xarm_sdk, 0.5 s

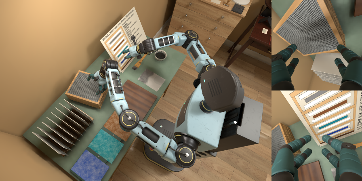R 585 -223 1031, 66 -5 -75, -38 -88 -28, 24, tips 18 -20 131, 19 20 131, -19 20 131, -19 -20 131. L 661 61 988, 42 28 -86, -85 45 -27, 90, tips 19 53 131, 19 -53 131, -19 -53 131, -19 53 131. Base. Camera 254 384 1853, 17 -42 -89, -89 -45 4
right.set_servo_cartesian([584.9, -223.1, 1030.9, -159.6, -36.8, -36.0])
right.set_gripper_position(180)
right.move_thumb(18.2, -19.7, 131.2)
right.move_index(18.6, 20.1, 131.1)
right.move_middle(-18.6, 19.8, 131.3)
right.move_ring(-18.6, -19.8, 131.1)
left.set_servo_cartesian([660.7, 60.6, 988.2, -162.4, 25.5, -109.9])
left.set_gripper_position(681)
left.move_thumb(18.6, 53.1, 131.3)
left.move_index(18.6, -52.6, 131.1)
left.move_middle(-18.6, -52.9, 130.9)
left.move_ring(-18.6, 52.9, 130.8)
base.move(0.0, 0.0, 0.0)

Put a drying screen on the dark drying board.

right.set_servo_cartesian([693.9, -119.3, 996.7, -155.4, -39.1, -35.5])
right.set_gripper_position(184)
right.move_thumb(18.2, -19.5, 131.2)
right.move_index(18.6, 20.4, 131.2)
right.move_middle(-18.6, 20.1, 131.3)
right.move_ring(-18.6, -20.1, 131.2)
left.set_servo_cartesian([705.3, 81.2, 992.5, -162.5, 37.3, -133.0])
left.set_gripper_position(684)
left.move_thumb(18.6, 52.7, 130.5)
left.move_index(18.6, -52.6, 130.7)
left.move_middle(-18.6, -53.2, 130.8)
left.move_ring(-18.6, 52.7, 130.7)
base.move(0.0, 0.1, 0.0)
